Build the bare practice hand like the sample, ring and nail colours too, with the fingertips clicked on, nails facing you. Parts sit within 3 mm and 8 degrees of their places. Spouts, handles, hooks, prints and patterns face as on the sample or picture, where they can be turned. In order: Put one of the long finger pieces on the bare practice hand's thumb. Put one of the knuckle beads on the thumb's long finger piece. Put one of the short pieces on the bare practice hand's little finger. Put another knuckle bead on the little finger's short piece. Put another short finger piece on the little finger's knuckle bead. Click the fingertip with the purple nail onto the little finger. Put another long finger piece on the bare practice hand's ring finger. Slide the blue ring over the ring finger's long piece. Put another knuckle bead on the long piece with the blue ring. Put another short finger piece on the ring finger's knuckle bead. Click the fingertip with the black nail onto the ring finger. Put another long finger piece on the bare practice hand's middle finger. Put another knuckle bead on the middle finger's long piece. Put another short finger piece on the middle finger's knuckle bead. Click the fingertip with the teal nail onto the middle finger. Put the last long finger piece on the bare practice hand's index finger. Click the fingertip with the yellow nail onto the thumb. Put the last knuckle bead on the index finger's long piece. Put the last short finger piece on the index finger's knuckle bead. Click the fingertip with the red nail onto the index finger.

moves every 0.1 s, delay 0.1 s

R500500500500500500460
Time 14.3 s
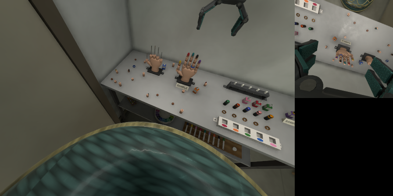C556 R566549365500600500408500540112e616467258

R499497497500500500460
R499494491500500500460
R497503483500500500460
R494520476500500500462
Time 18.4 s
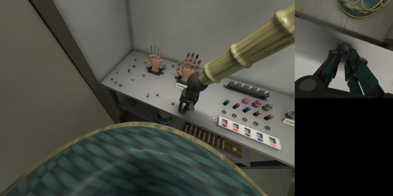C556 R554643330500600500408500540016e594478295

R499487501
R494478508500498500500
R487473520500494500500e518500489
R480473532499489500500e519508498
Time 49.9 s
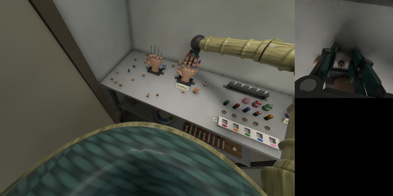C556 R577648414497600495581499441035e634554316

R499499500501500500465
hold
R500499500500500500500
R500500500
R500499500
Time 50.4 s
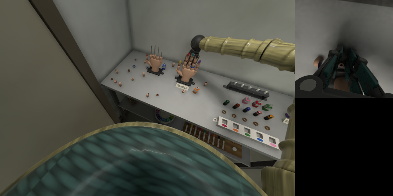C556 R577647414497600496581500441016e634554316

R500492500
R500482500500501500500
R499471500500505500500e501486496
R499463500500510500500e502483494
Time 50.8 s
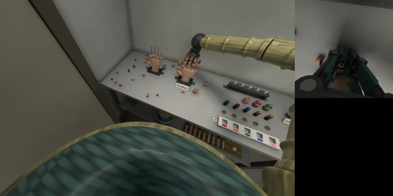C556 R577644414497600496580500440016e634551315

R499460500500515500500e500478494
R499459500500518499500e498475494
R498459500500519499500e497475495
R497459501500519500500e496476495
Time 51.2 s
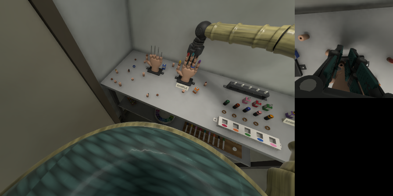C556 R577627414497600497566500425016e634542313

R497459501500518500500e495476495
R496459502500518500500e494477496
R494459502500519500500e492477497
R491461502500519500500e490478498
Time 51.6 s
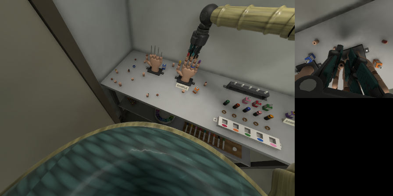C556 R576609414496600499543500410016e633532310

R484466503500519500500e486480502
R476473504500518500500e482482506
R467488503500518500500e480487509
R461499501500519500500e479490511
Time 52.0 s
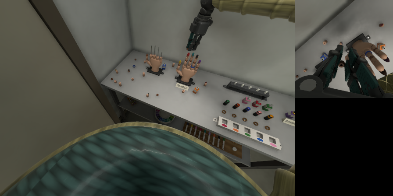C556 R569594416496600500515500401016e627523311

R459503499500519500500e478491511
R459499499500519500500e477489510
R459493499500518500500e476488509
R460490499500518501500e475486508
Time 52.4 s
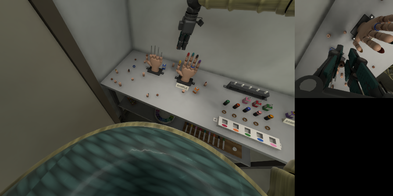C556 R552594415496600501487500401016e617518315

R461492500500519501500e475487507
R462495500500518501500e475490508
R468506500500512500500e480497509
R478517500500505500500
